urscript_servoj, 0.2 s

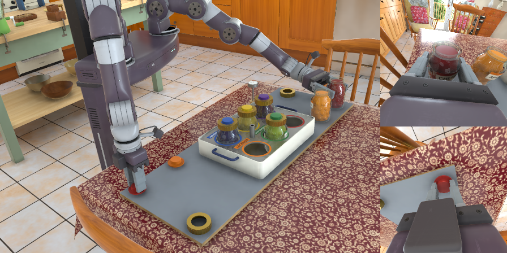R joints 55 42 31 87 0 20 60, 285 -514 36, 0 1 -100, -90 43 1, 31. L joints 6 92 23 15 -56 -44 -140, 764 127 76, 85 -50 -17, -50 -86 -1, 70. Torso joints 709. Base. Camera 796 -1200 660, -38 79 -48, 92 38 -10
servoj([0.9678, 0.7368, 0.5361, 1.5159, 0.0032, 0.3577, 1.0449]) # right
rq_move(172) # right
servoj([0.0962, 1.6135, 0.4044, 0.2544, -0.9815, -0.7633, -2.4495]) # left
rq_move(66) # left
set_torso([0.709])
set_base([0.000, 0.000, 0.0000])

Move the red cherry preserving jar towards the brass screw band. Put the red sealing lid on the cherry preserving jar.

servoj([0.9480, 0.6657, 0.5437, 1.5766, 0.0034, 0.3607, 1.0165]) # right
rq_move(202) # right
servoj([0.1013, 1.5178, 0.5031, 0.2746, -0.9679, -0.7800, -2.4701]) # left
rq_move(98) # left
set_base([0.000, 0.000, -0.0002])
